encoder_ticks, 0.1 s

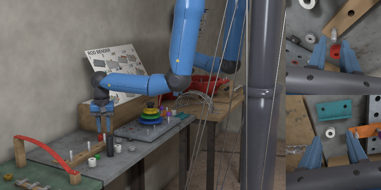R joints 10 -3 106 0 -104 -16, 413 -272 137, 0 0 -100, -11 99 0, 46. L joints 16 1 92 11 -89 -70, 453 280 86, 12 -16 -98, 81 59 0, 28. Torso joints 823. Base. Camera -472 1233 546, 58 -78 -23, -80 -59 -2
2156,2019,3253,2047,869,1870,46,2231,2057,3100,2170,1033,1253,28,823,0,0,2048

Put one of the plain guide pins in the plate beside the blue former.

2157,2019,3253,2047,869,1870,46,2230,2060,3052,2171,1077,1245,28,823,0,0,2048
